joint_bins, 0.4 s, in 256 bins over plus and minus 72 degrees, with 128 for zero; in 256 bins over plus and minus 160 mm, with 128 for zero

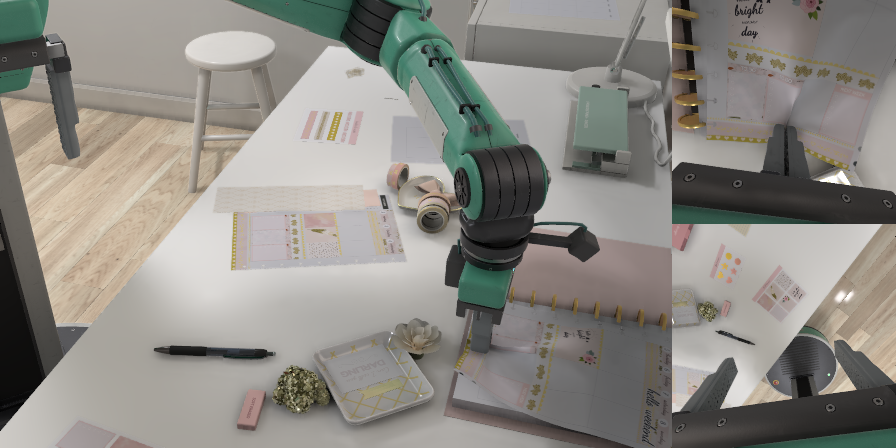R joints 103 13 -86 86 -78 98 -106, 575 25 346, 0 0 -100, 0 -100 0, 110. L joints 58 53 -64 73 71 -86 -121, 648 476 32, -2 2 -100, 67 -74 -3, 2. Torso joints 589. Camera 1180 1 638, -74 40 -54, 48 88 0

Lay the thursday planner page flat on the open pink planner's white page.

128 128 128 128 128 128 128 255 128 128 128 129 128 129 129 38 128
